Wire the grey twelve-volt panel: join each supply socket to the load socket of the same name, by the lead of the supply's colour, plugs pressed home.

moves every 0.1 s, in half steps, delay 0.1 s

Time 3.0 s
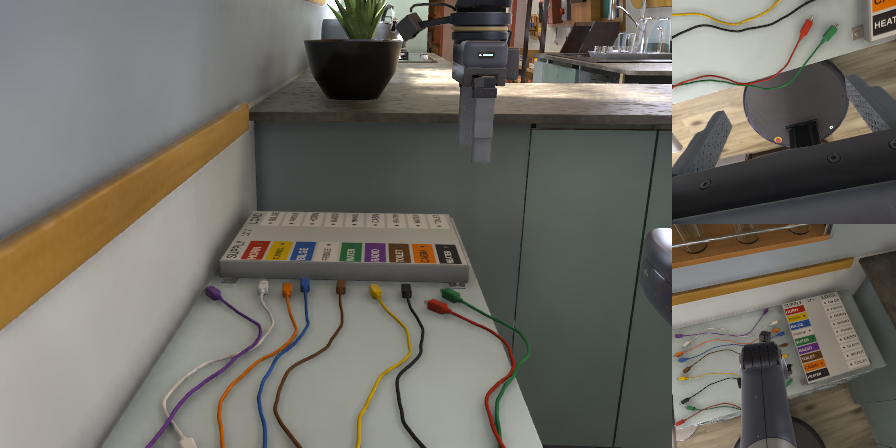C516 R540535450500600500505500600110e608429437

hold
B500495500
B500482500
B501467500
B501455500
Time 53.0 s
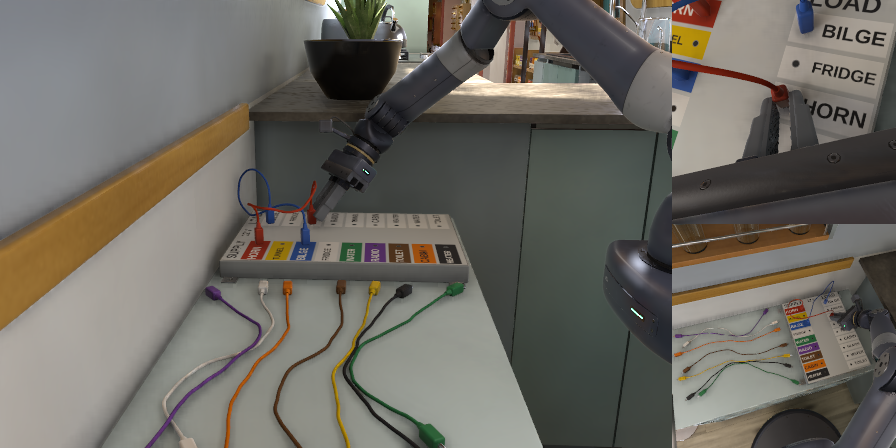C516 R487583545442576472456500590013e568484518

hold
hold
R502508500
R502504500
R502500500
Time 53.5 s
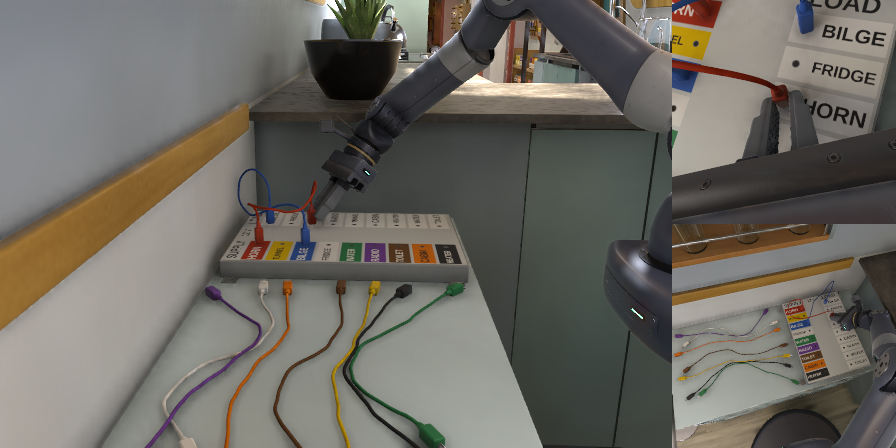C516 R487583545441576471456499590013e569484518

R502498500
hold
hold
R502498500500500500510
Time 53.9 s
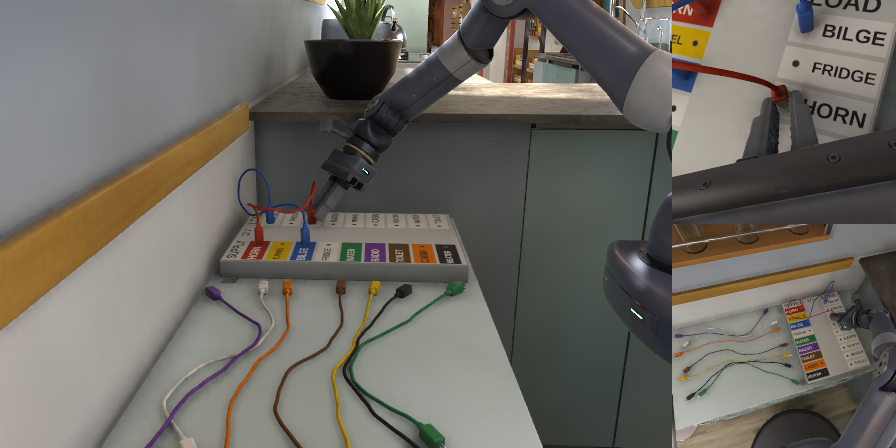C516 R487583545442576472456500590013e568484517

R502498500500500500506
hold
hold
R504494501502500498500
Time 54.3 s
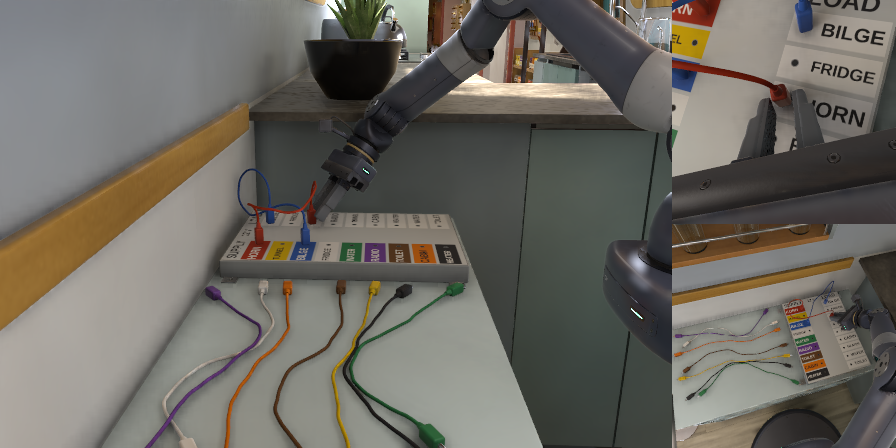C516 R487583545442576472456500590019e569484517

R514486504503500494500
R527472511503500494500
R542454519
R550430522502498502500
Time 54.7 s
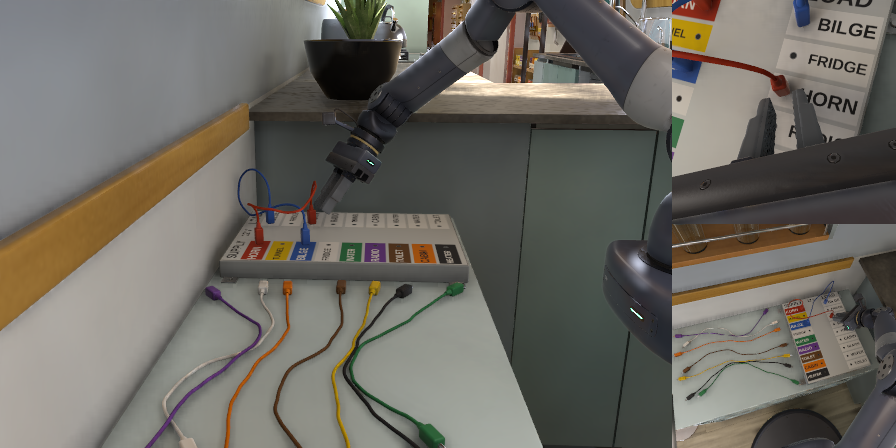C516 R491579547444579473456499590019e570481517

R548404522505496507500
R538388517515490510504
R525380509529482510500
R507382489539476509500
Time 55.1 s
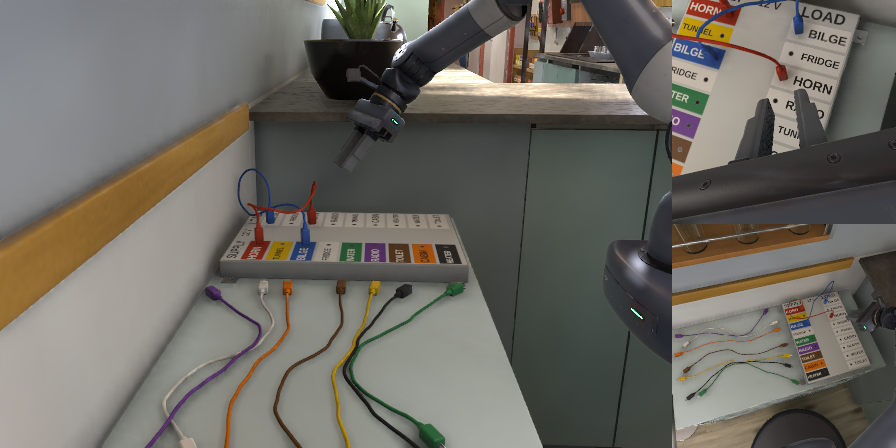C516 R500557551441578477451489587023e581469513

R485394460543474508500
R464416431545474508500
R451446409544474506500
R444468398544474504500
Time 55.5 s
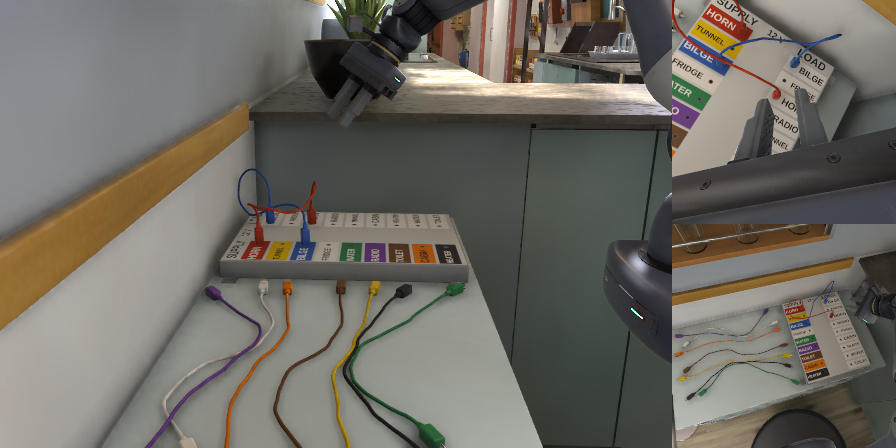C516 R496537541440579491438460567023e588455498

R441482394546474502500
R439492391546474500500
R437498391545474498500
R441506396543474495500
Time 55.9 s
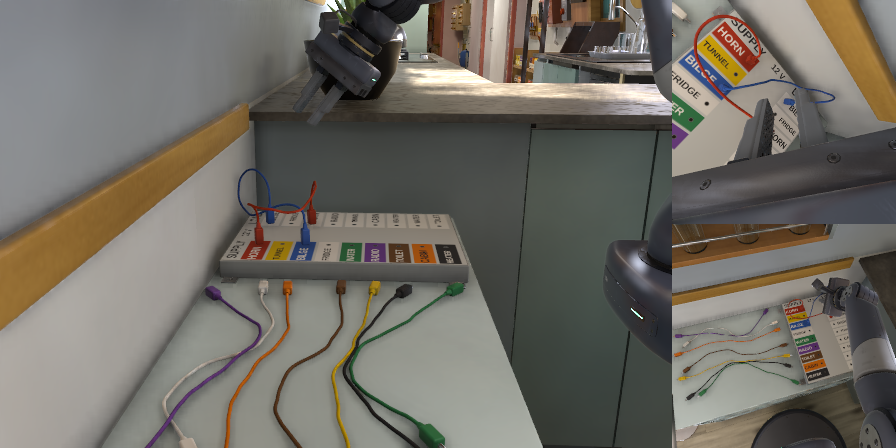C516 R483534517440579507427442536023e588451483

R441512394543474493500
R443520396543474491500
R444530398545474492500
R452548405546474490500
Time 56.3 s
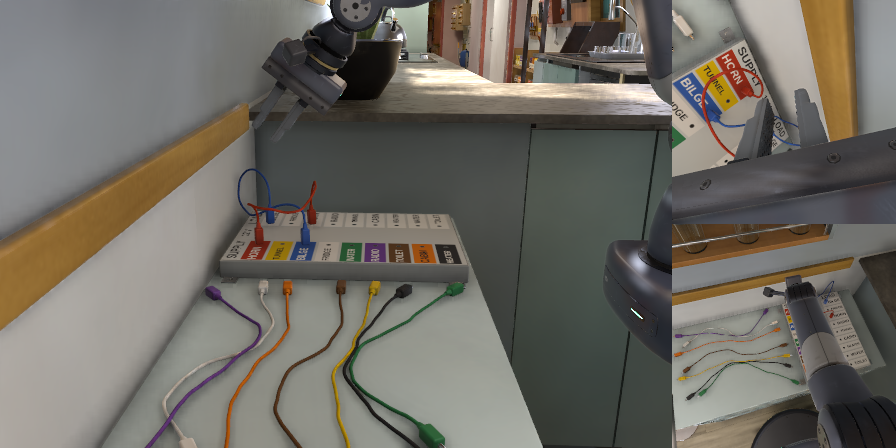C516 R470537494441578521420440501023e580453472

R457564412544476487500
R469584426542476485500
R479600441542476483500
R489606456542478483500
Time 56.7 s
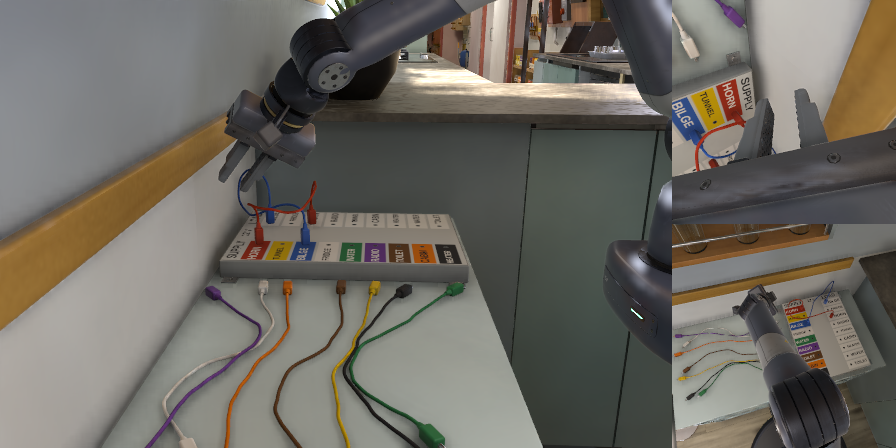C516 R461554475444575536417454467023e566462461

R496604467543478481500
R499594476541478479500
R500576482541478477500
R502554486535482480500
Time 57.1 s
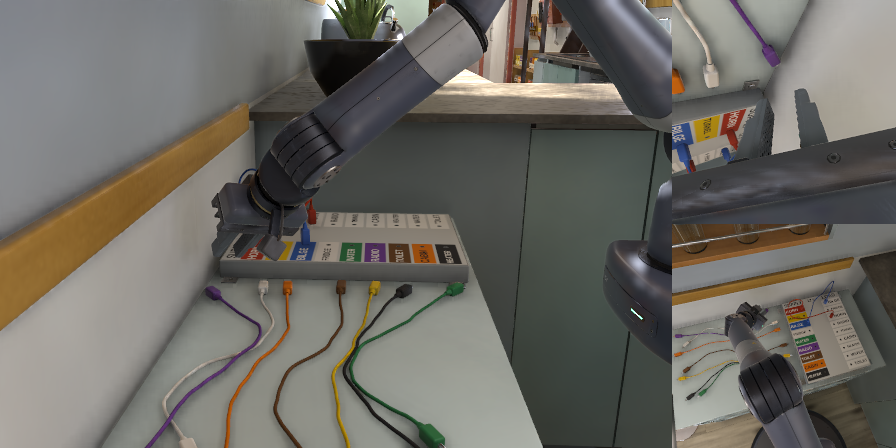C516 R460576468448569550420481443023e553476452

R503532492524488485500
R502516496515494490500
hold
hold
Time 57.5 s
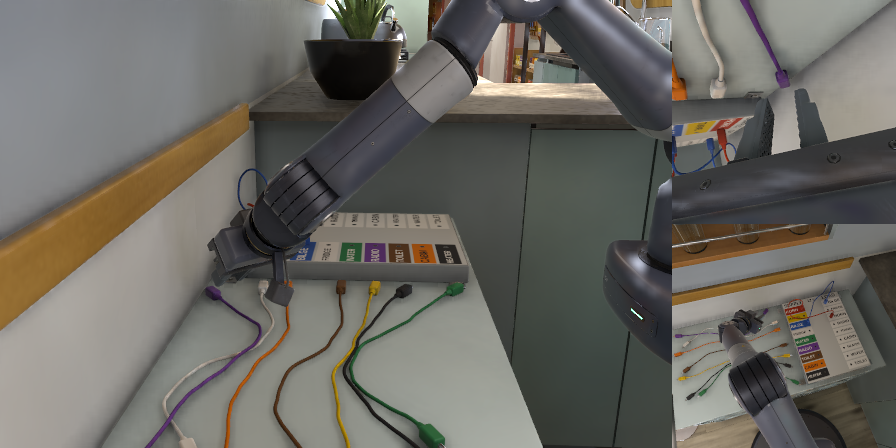C516 R460583466451565558424500435023e548485447

hold
hold
R495502509
R486504518
R476510531
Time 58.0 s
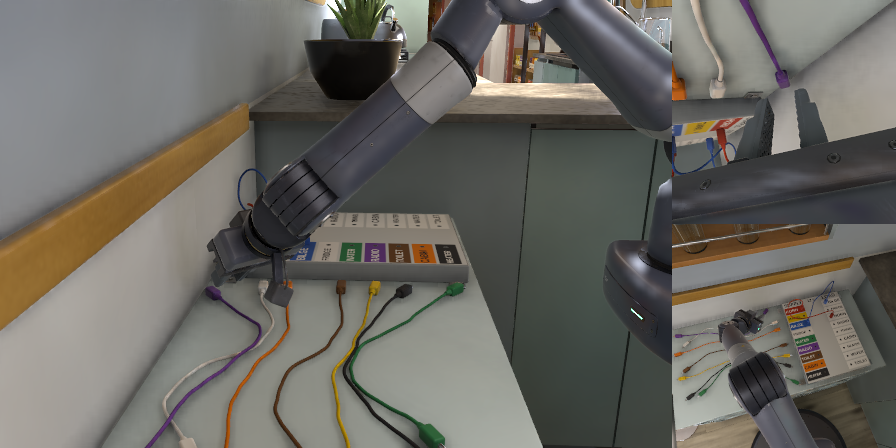C516 R460583467451565558424500435023e547486447

R471516539
R475524535
R485528522
R493524511
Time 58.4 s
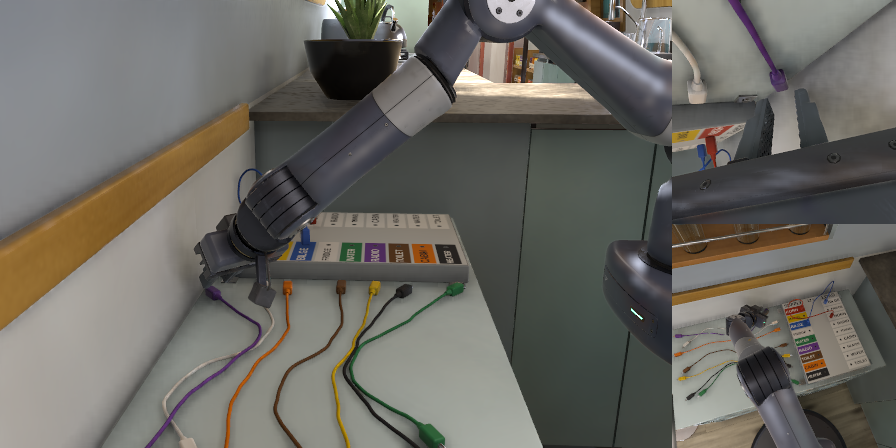C516 R454587474451565558424500435023e543491451

R499516504
R502506502
hold
hold
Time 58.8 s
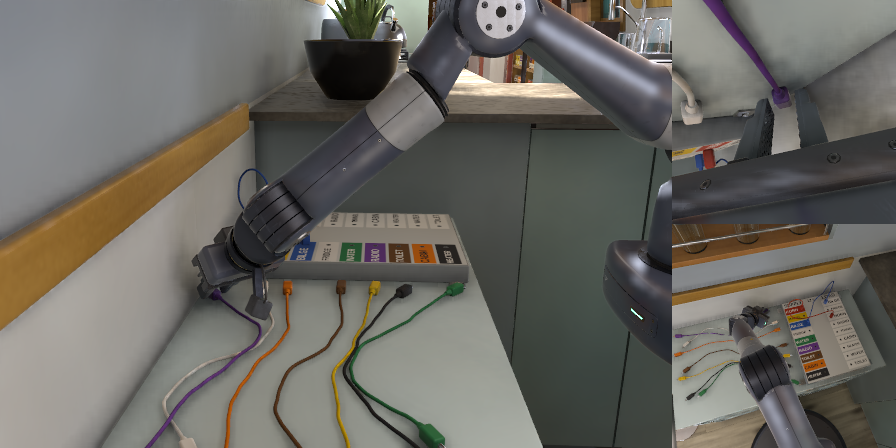C516 R453591475451565558424500435023e542494451

R502498500500498500477
hold
hold
hold
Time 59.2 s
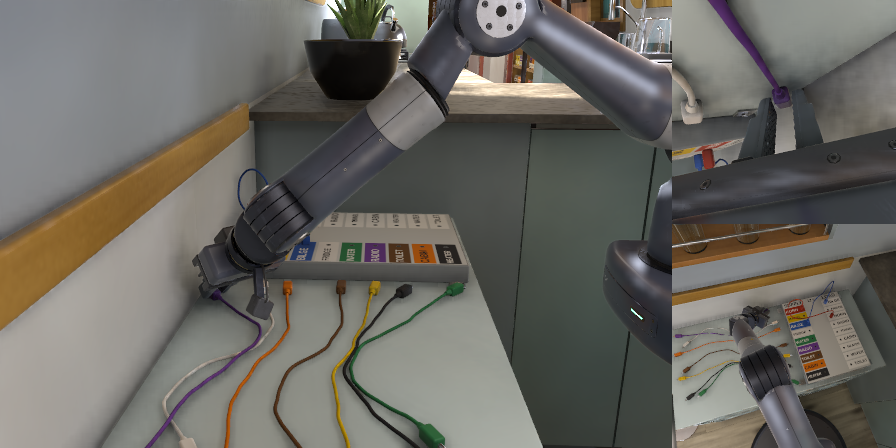C516 R453591475450565558424500435014e542494451

hold
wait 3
R502492500
R502484500
R502470500498502502500
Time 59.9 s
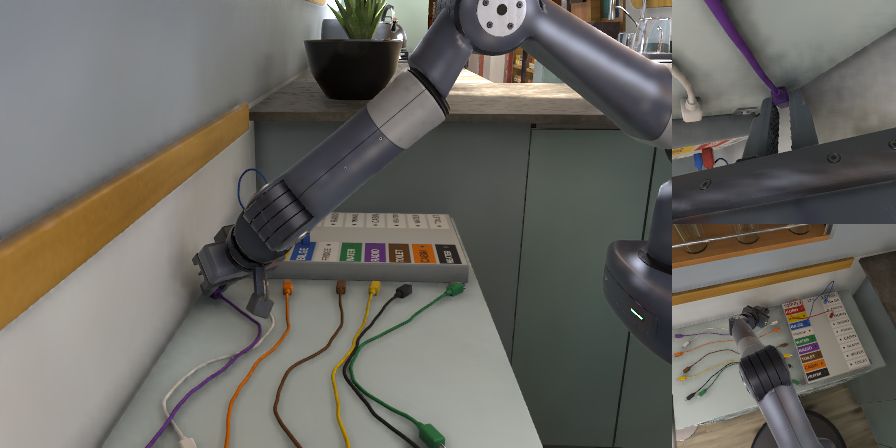C516 R453590475450565558424500435013e542494451

R504458502496506503500
R513448506486520514500
R527448509475536525500
R543458513465552538500
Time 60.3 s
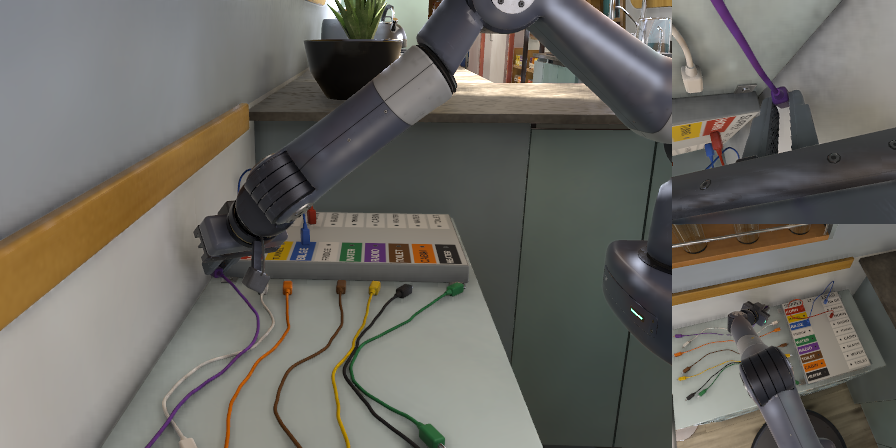C516 R455581476451566558418489443013e545488452

R556472519458564545500
R562484520455568549500
R564490520457570549500
R564494520459572549500
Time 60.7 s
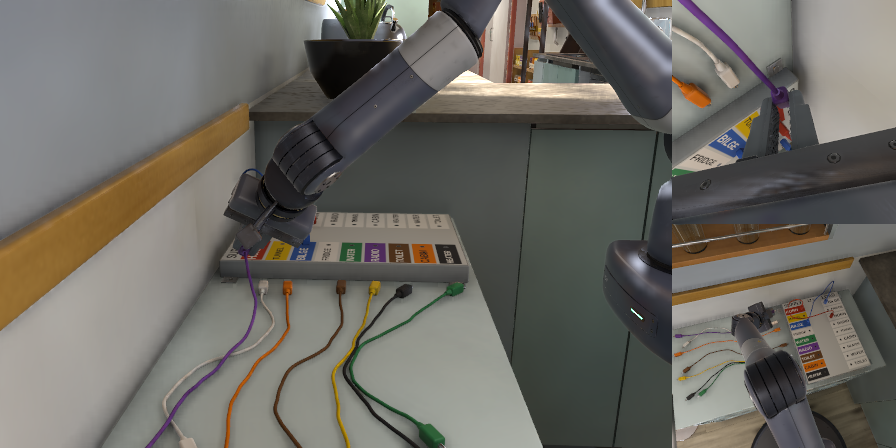C516 R466576479456568559414450495013e551478454

R566496520459572549500
R566498520461572550500
R566500520463574552500
R564502520465574550500
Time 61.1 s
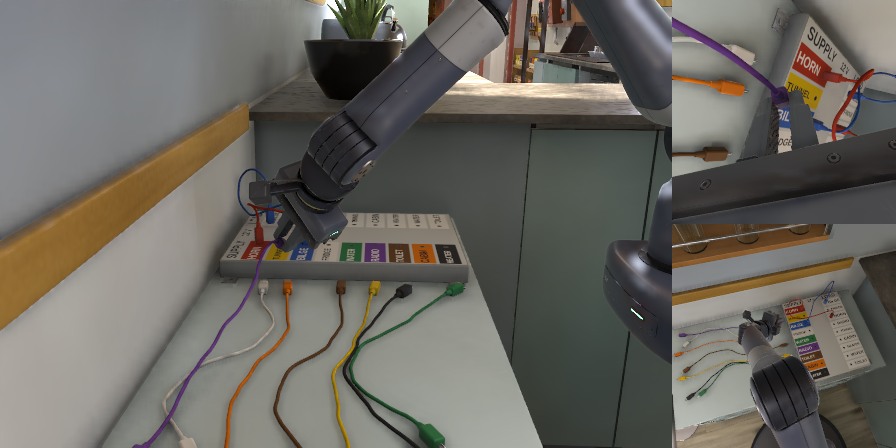C516 R480575484463571560450430552013e557471456

R566502522465576550500
R564502522467576550500
R564504522469576551500
R563502524471576551500
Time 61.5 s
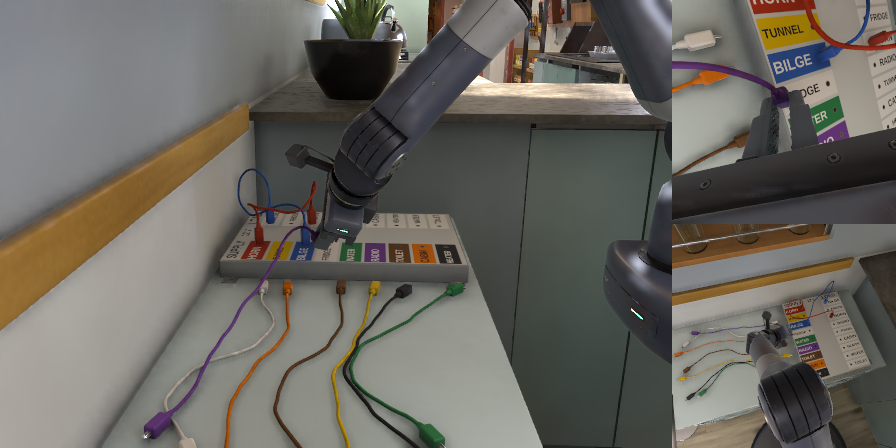C516 R494576488470574561515441579013e562466458

R563502526473578551500
R561504526475578551500
R561504530475576551500
R556504537478570546500
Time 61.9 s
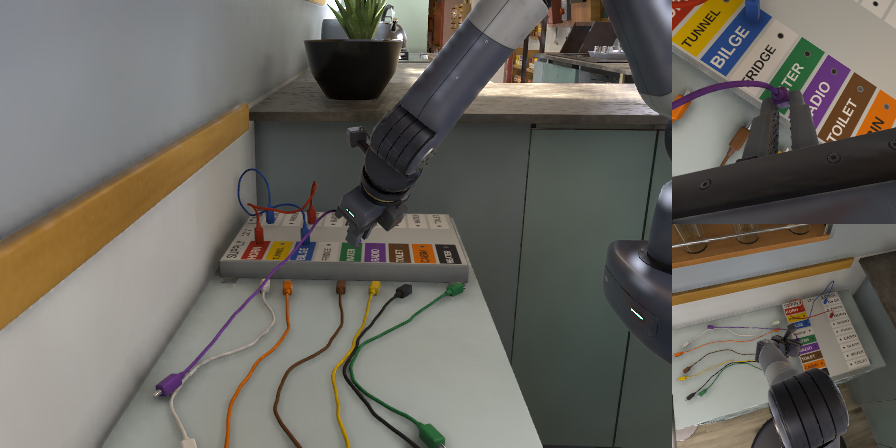C516 R508577494477576561575474560013e566462461

R549504543483560538500
R530506550491538523500
R511506554497516510500
R498506548
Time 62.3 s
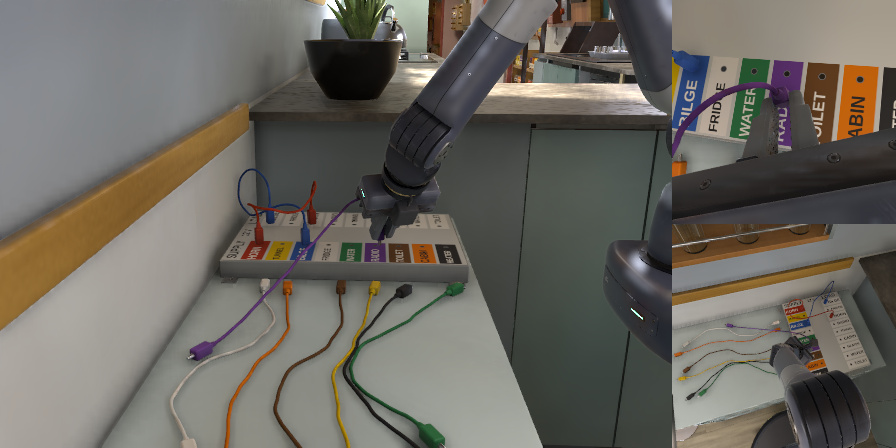C516 R516578504482577561595499530013e569459466

R493504537
R493502523
R496500514
R499500506
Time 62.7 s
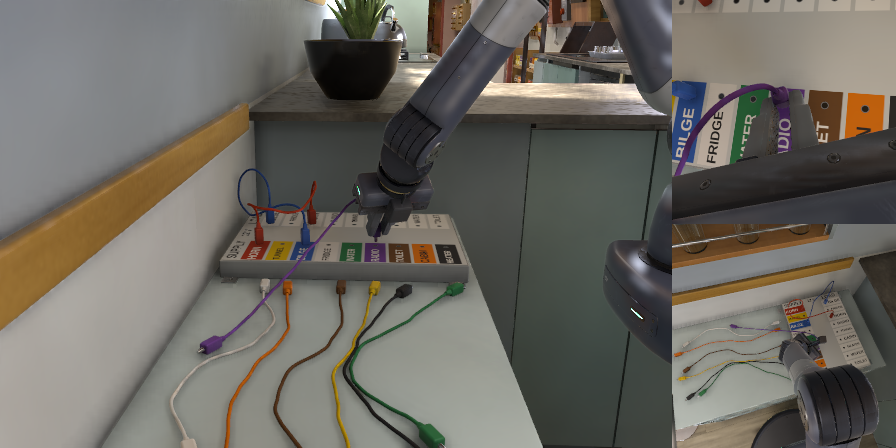C516 R515579511482577561596499530013e567461471

hold
hold
R502504500
R502510500
R500512500
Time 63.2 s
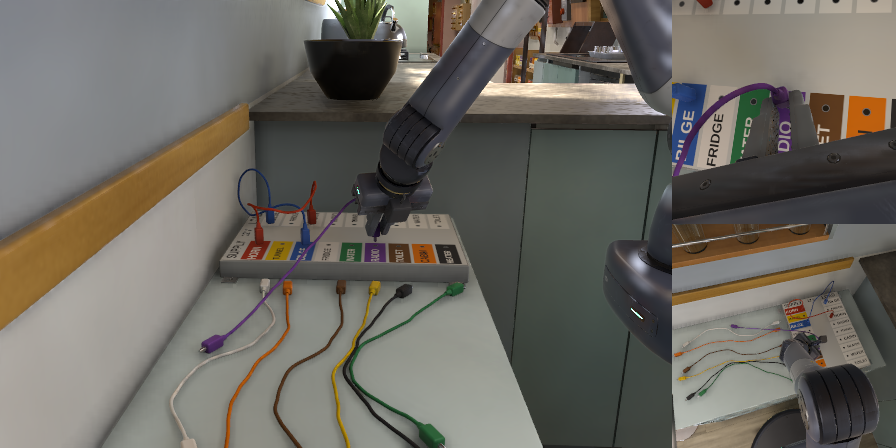C516 R515580512482577561596499530013e567461471

R500512498500500502500
R502512498
R502514498
R502512500
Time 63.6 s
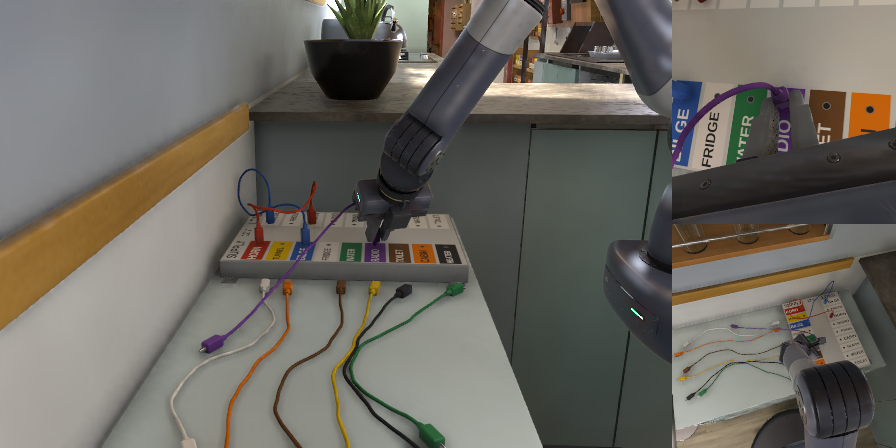C516 R515582511481577561596500529013e565463471

hold
hold
R502510500
R502512500
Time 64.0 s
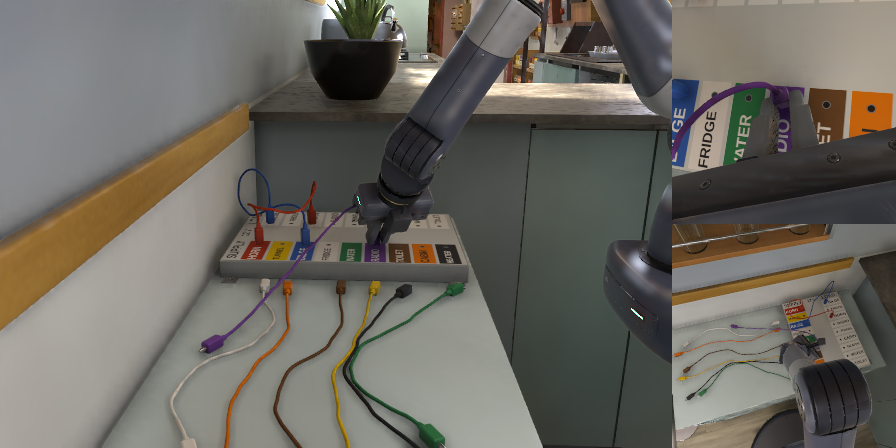C516 R515583511481577561596500530013e564463471

R502512500
R502514500
hold
hold
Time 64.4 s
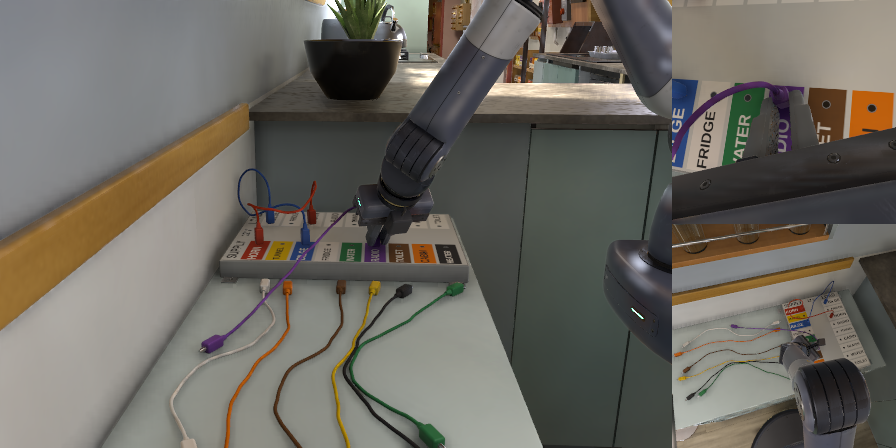C516 R515584511481576562596501529013e564464471

R500508500
R500504500
R500500500
R500498502
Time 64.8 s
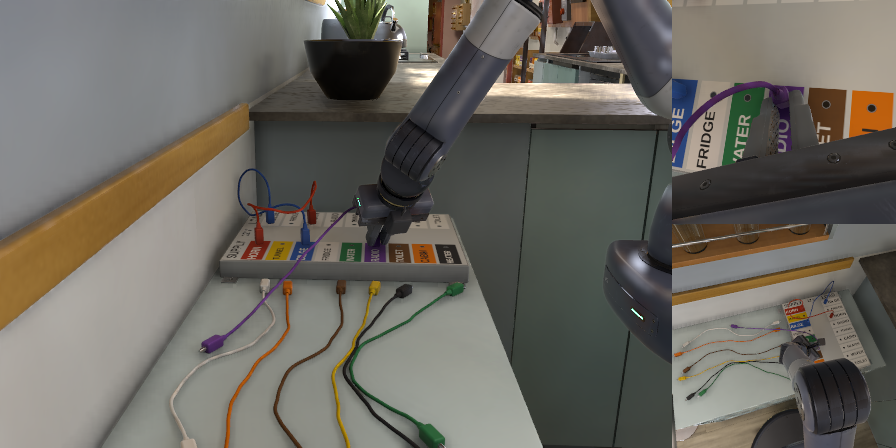C516 R515584511481577561596500529013e564464471

hold
hold
R500498500500500500510
R500498500500500500505
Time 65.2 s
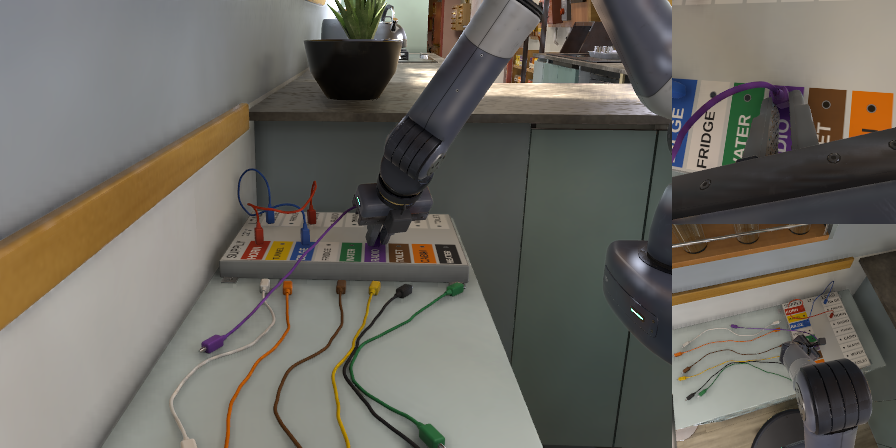C516 R515584511481577561596500530013e564463472

hold
hold
R502496498
R505492493
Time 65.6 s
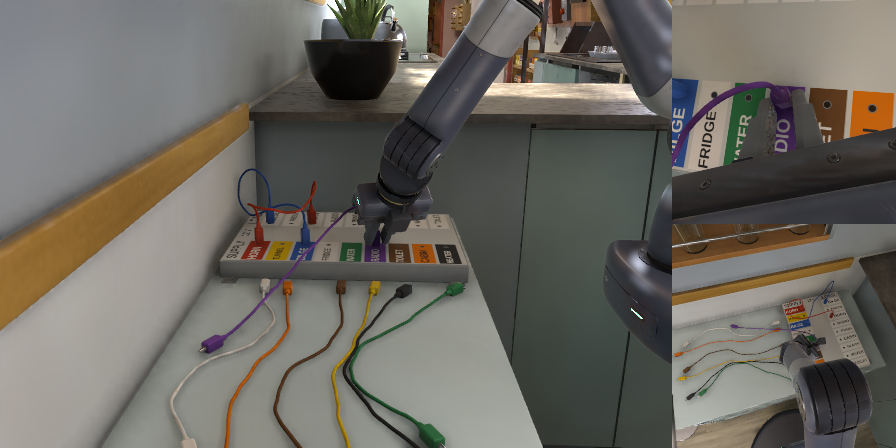C516 R514584511481577561596500529018e564463471

R506484481
R510474467
R508466453496502503500
R502464438487504508500
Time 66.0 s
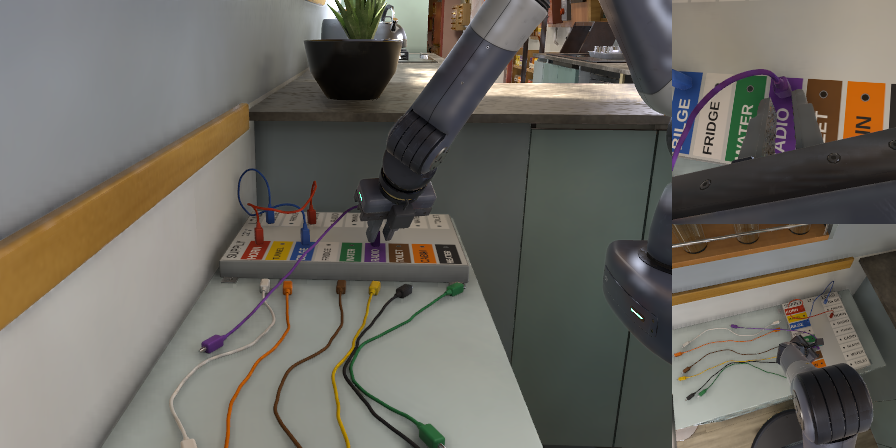C516 R516580507481577561596500530018e567461469

R487472432474506515505
R469486429463510520500
R456498432457512523500
R450504435453514520500
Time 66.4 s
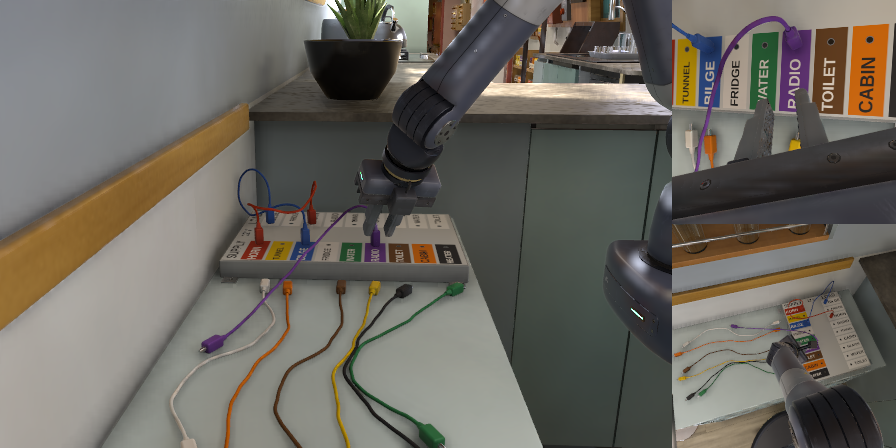C516 R513575493476585547596515523023e575455465

R445508439451514518500
R441510440451514518500
R443510442450516514500
R441512442448516512500
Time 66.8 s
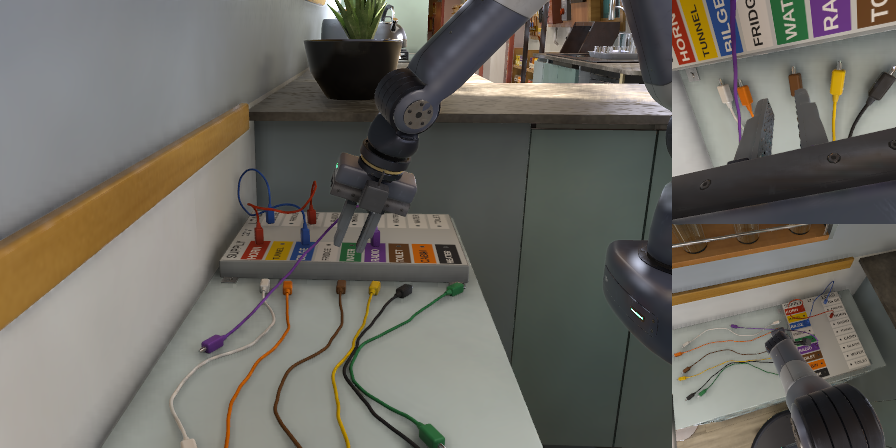C516 R501576479467592519594533504023e574456466

R441514444448516510500
R441514444449516508500
R441512444449514506500
R441512442447514501500
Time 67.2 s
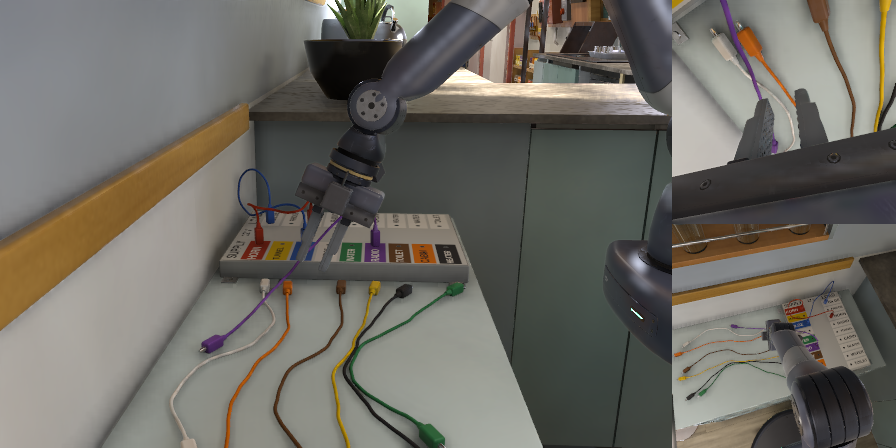C516 R488579466461591488591536479023e566461469

R443512444448514499500
R446512449448512497500
R453510456446510495500
R460508463446510493500
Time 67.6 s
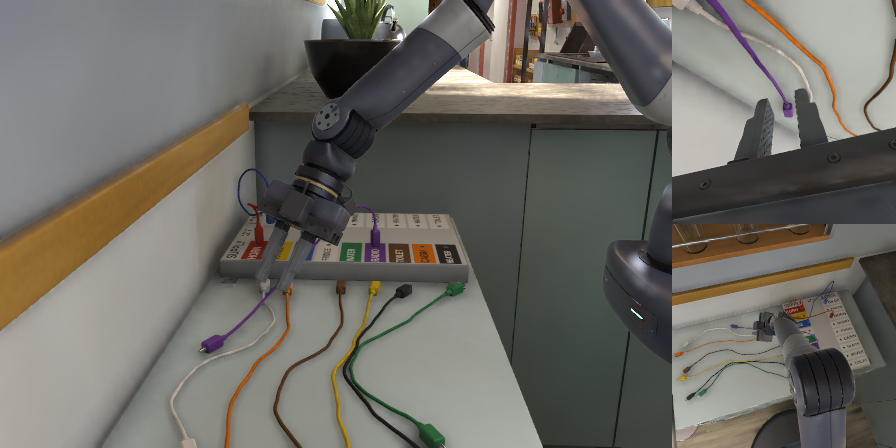C516 R475581454458581459588523458023e556471472

R473506472455508492500
R486504482467504494500
R493500491480502495500
hold
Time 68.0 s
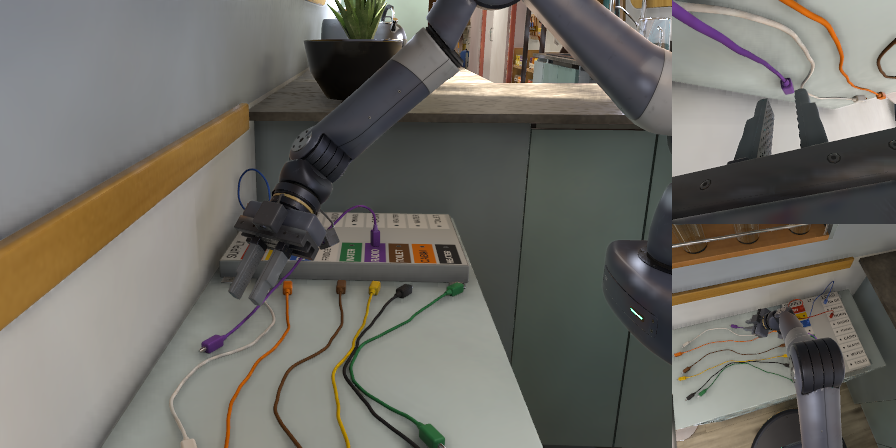C516 R468583447460566437586503448023e549481476

R502500500498500500500
R502500500
hold
R500500498
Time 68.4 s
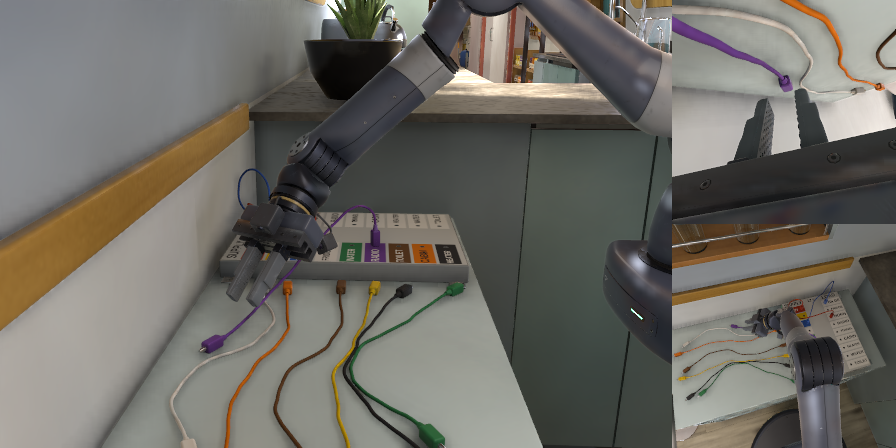C516 R468583447460564435585500448023e548483477

R495500489
R489502478
R480504465500502500500
R477510459
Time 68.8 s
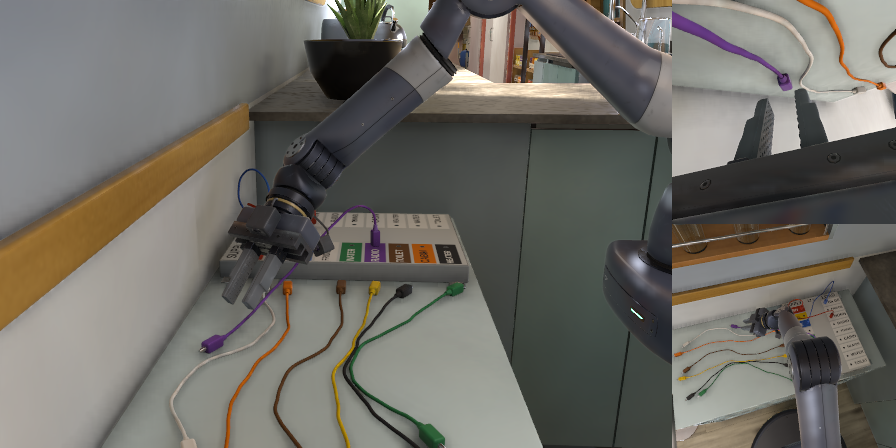C516 R466583444460564435585500448023e547484475

R475514457
R480520463
R487524476
R495524489
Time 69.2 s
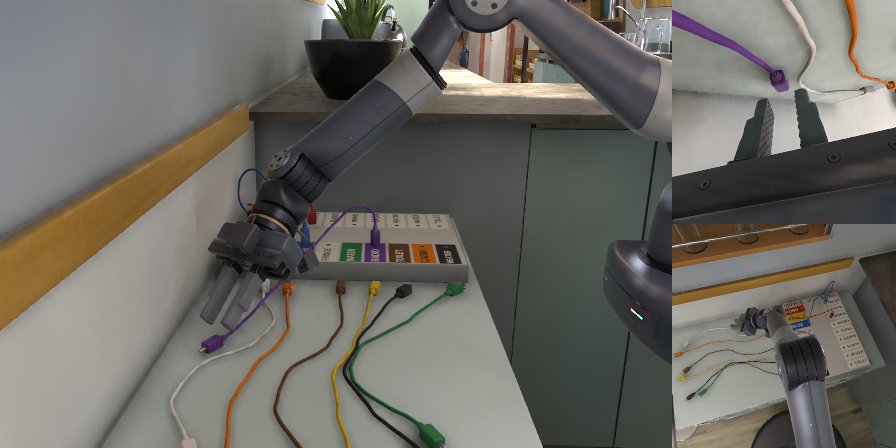C516 R461587435460565435585500447023e544488470

R498516498500500502500
R502510500
hold
hold
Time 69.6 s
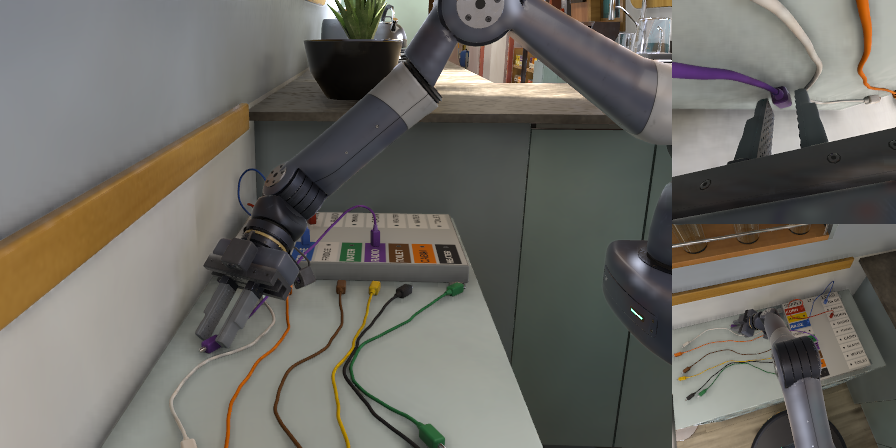C516 R460591434459564435585500447023e542492469

hold
R500498502500500500477
hold
R502498500
hold
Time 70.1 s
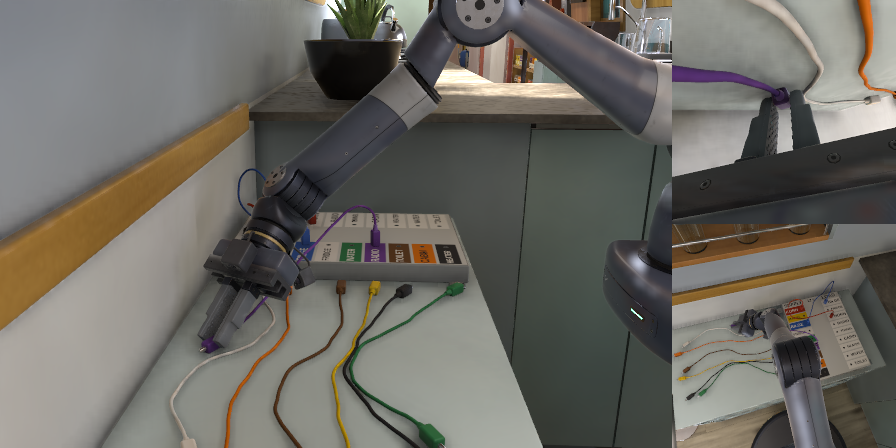C516 R460591434460564435585500447014e542492469

hold
hold
R500486500
R502470502
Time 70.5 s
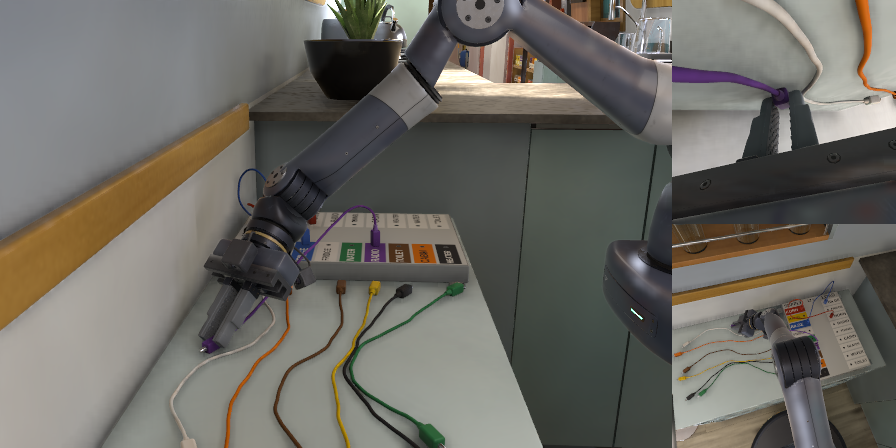C516 R460591434460564435585500447013e542492469

R503444506503498504500
R506424513507492509500
R514408534516482520500
R521402559526474532500
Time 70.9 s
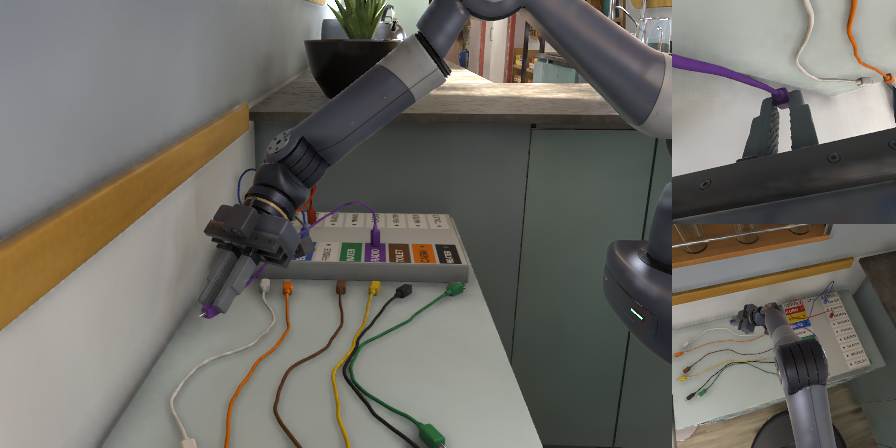C516 R461578436459565436587507451013e546484469

R527404576532468536500
R530412582534464537500
R531416587534464537500
R531420591534464537500
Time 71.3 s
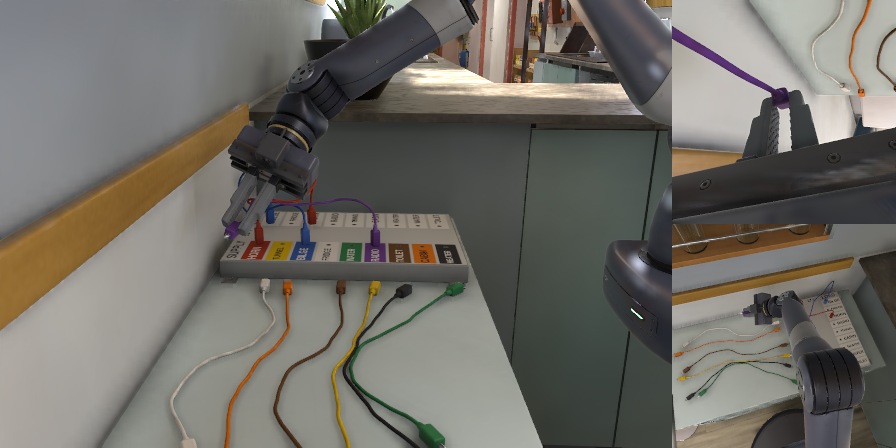C516 R466557453455567441589541479013e559469475

R534424595536464535500
R536430597536464535500
R540438600536464533500
R543446604538464533500
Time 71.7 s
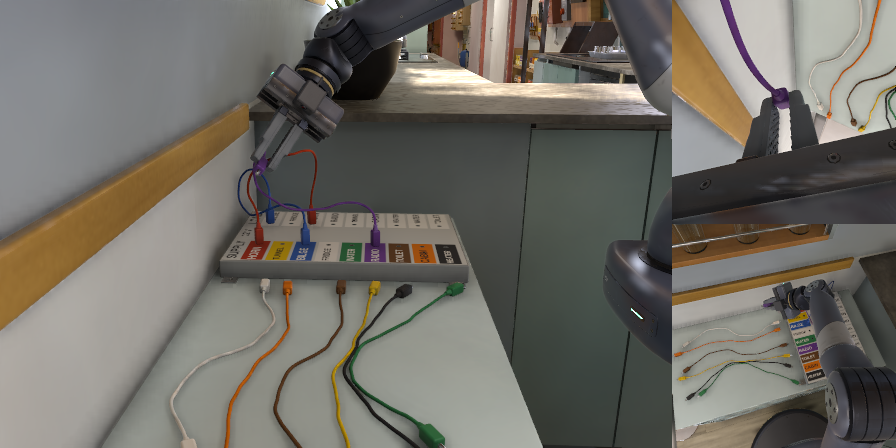C516 R474541474452570447575564516013e571460481

R545456605538462531500
R547462609538462531500
R548470611539462529500
R552480612539462527500
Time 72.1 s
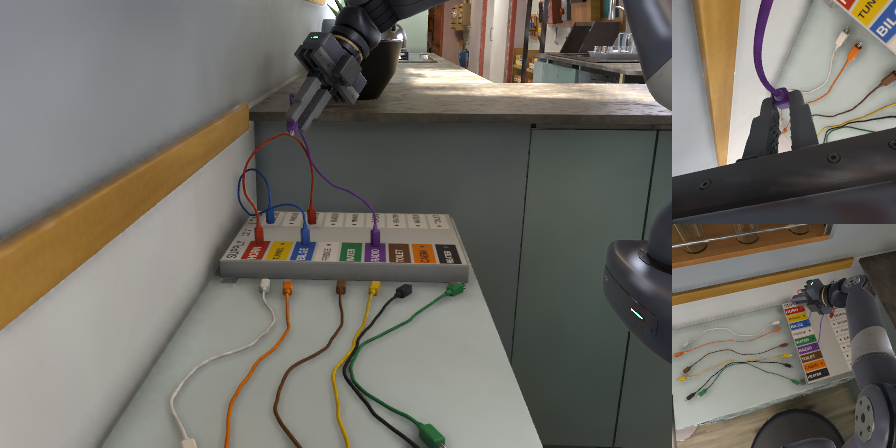C516 R484532498448572454548569554013e581455487

R552488612539460527500
R554494614541460527500
R554502612541460525500
R555512610541460525500
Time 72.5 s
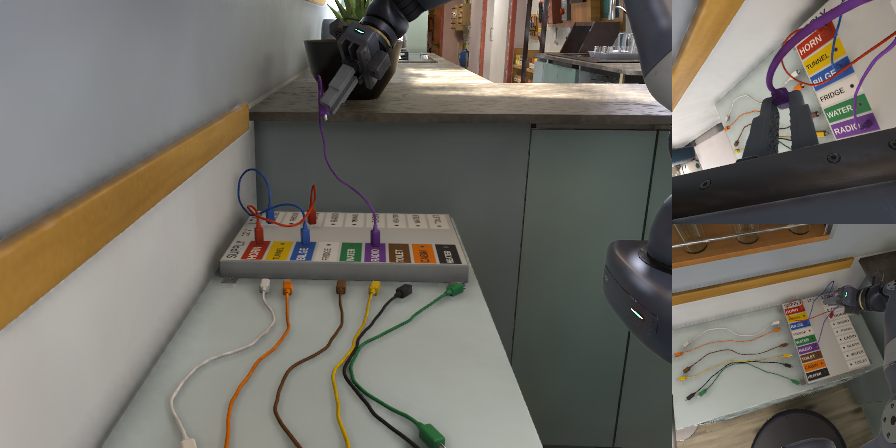C516 R495530523446574460514555582013e586455494

R551526607541460523500
R548542599542462521500
R538572581544460522500
R525596554542462521500
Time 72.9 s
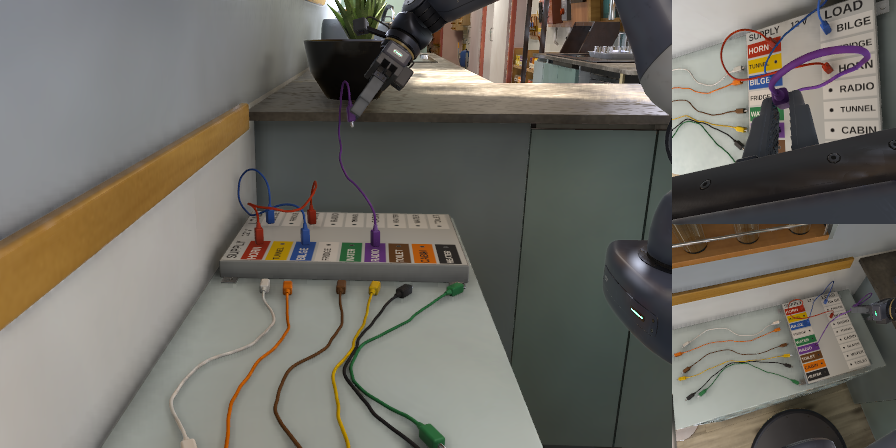C516 R506538546443576467480526594013e589458504

R509612523534468516500
R496618499527476511500
R482612484515488506500
R473600478506496501500
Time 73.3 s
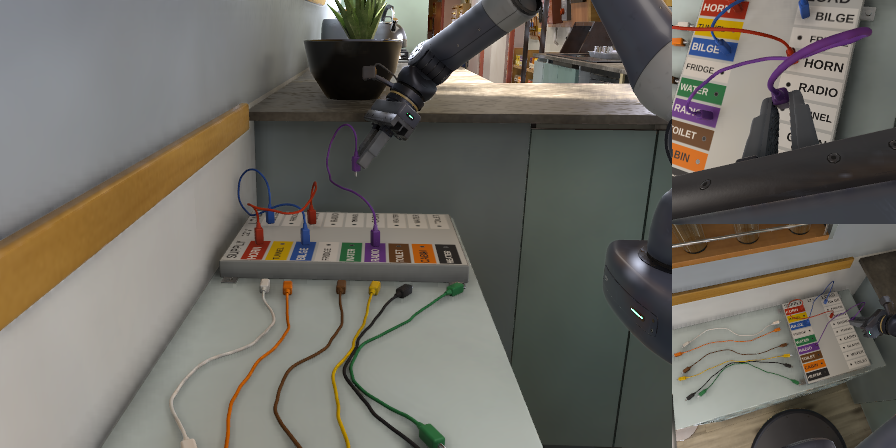C516 R507562550441576472458501591013e585466513

R463576477
R458550479
R468528484
R481514490
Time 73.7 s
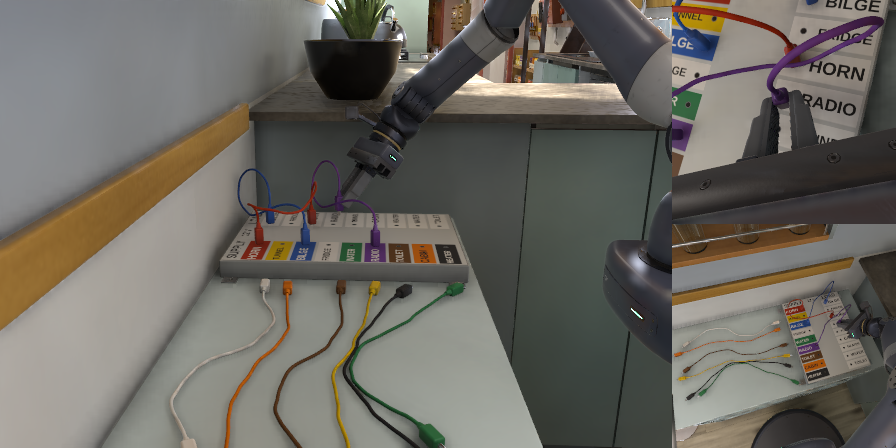C516 R499578545442577473457500591013e576475516

R493504495
hold
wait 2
R500504498
R500510498
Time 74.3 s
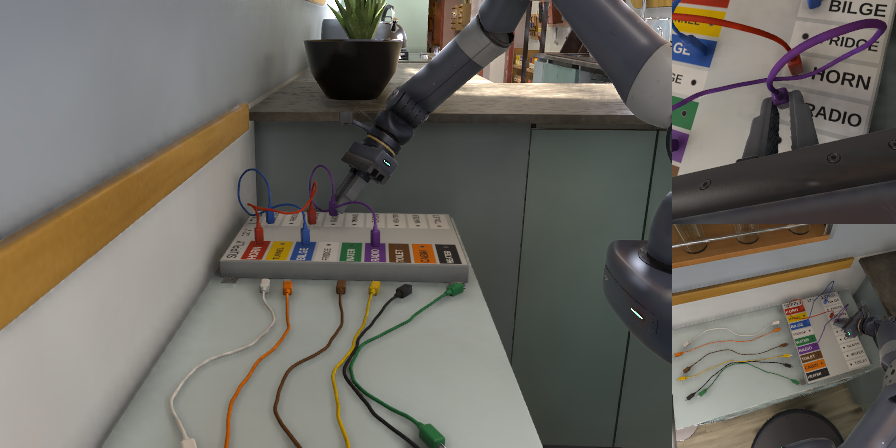C516 R497579544442577473458500591013e574477516

R500512498
R502512500
R502514498
R502516498
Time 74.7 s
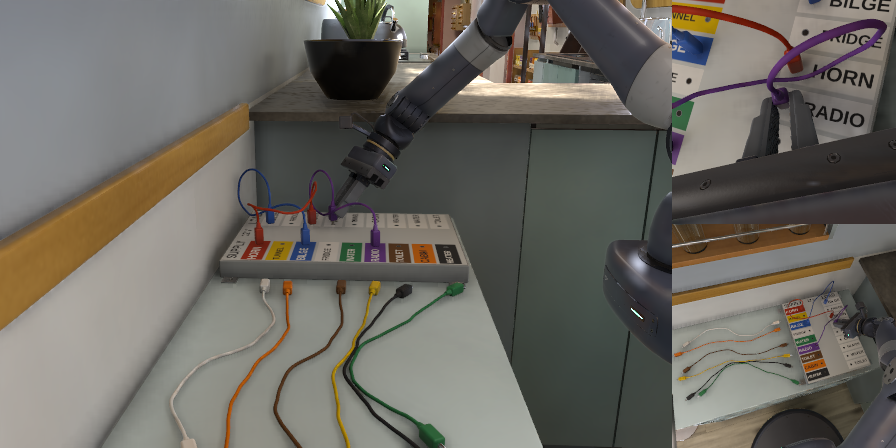C516 R497581544442577473458500591013e574478517

R502514498
hold
hold
hold
